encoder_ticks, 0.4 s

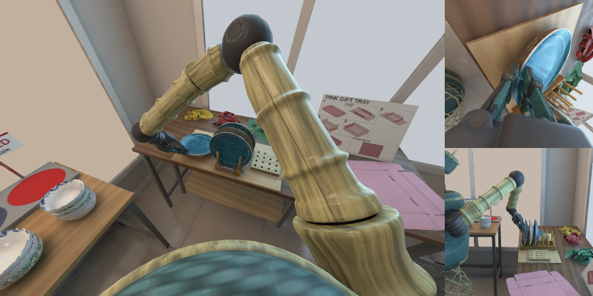R joints 121 -5 48 95 -79 -79 56, 731 83 68, 30 -53 -79, 38 -70 61, 10. Torso joints 556. Base. Head -11 43. Camera 131 -16 610, 72 -14 -68, -19 -98 0
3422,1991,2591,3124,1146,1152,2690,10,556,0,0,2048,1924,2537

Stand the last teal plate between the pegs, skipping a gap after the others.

3433,1948,2572,3116,1143,1119,2709,0,556,0,0,2048,1924,2537
